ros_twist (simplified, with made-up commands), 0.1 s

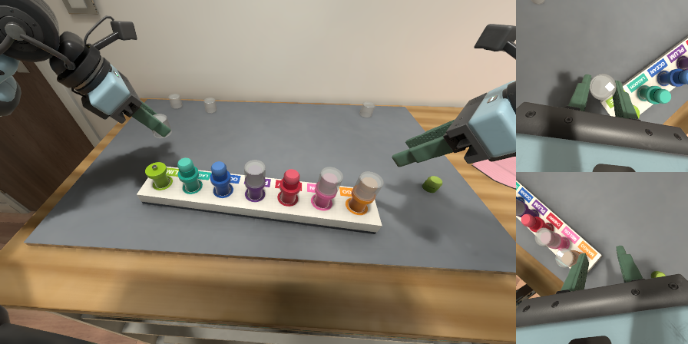R 518 -178 145, 33 46 -82, 81 -59 -1, 45. L 542 270 127, 36 -35 -87, -72 -70 -1, 34. Base. Head 10 46. Camera 219 14 366, 68 12 -72, 17 -98 0

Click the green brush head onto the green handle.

right_twist: {linear: {x: 0.093, y: -0.182, z: -0.064}, angular: {x: 0.10, y: -0.06, z: -0.32}}
right_gripper: {position: 0.045}
left_twist: {linear: {x: -0.141, y: -0.172, z: 0.058}, angular: {x: 0.00, y: 0.07, z: -0.15}}
left_gripper: {position: 0.032}
cmd_vel: {linear: {x: 0.000, y: 0.000}, angular: {z: 0.00}}
head: {pan: 0.00, tilt: 0.00}
